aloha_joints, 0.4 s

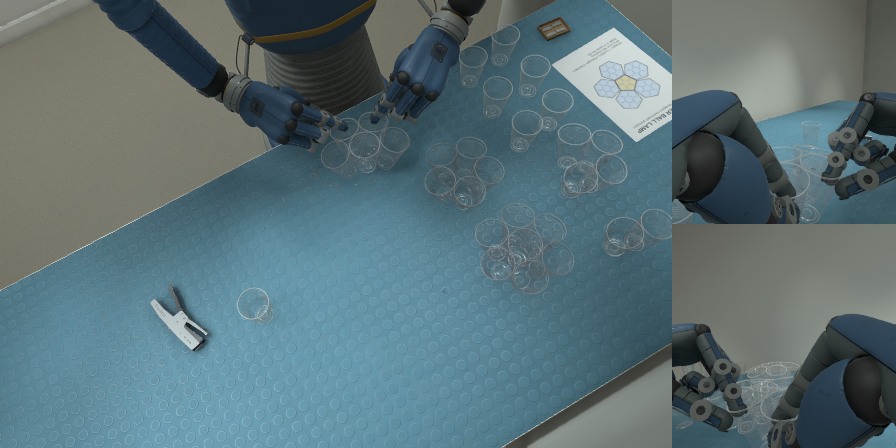R joints 119 15 4 128 -49 77 26, 584 -79 129, 25 77 -59, 88 7 47, 0, tips 26 60 198, 31 84 200, 11 70 112, -19 66 99. L joints 117 35 28 122 -55 34 9, 596 27 134, 6 -67 -74, -83 38 -41, 0, tips 26 -61 198, 30 -86 201, 11 -70 112, -18 -66 100. Torso joints 227. Camera 1301 -192 1134, -43 3 -90, 32 94 -12
[2.047, 0.614, 0.491, 2.126, -0.964, 0.589, 0.163, 0.00, 0.026, -0.061, 0.198, 0.030, -0.086, 0.201, 0.011, -0.070, 0.112, -0.018, -0.066, 0.100, 2.069, 0.266, 0.077, 2.241, -0.859, 1.351, 0.456, 0.00, 0.026, 0.060, 0.198, 0.031, 0.084, 0.200, 0.011, 0.070, 0.112, -0.019, 0.066, 0.099, 0.227]

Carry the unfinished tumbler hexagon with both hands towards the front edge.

[2.102, 0.895, 0.409, 2.186, -1.348, 0.441, 0.331, 0.00, 0.026, -0.064, 0.198, 0.030, -0.082, 0.200, 0.011, -0.070, 0.112, -0.018, -0.066, 0.100, 1.992, 0.144, 0.255, 2.334, -0.635, 1.460, 0.302, 0.00, 0.027, 0.064, 0.197, 0.031, 0.080, 0.199, 0.011, 0.070, 0.112, -0.019, 0.066, 0.099, 0.226]
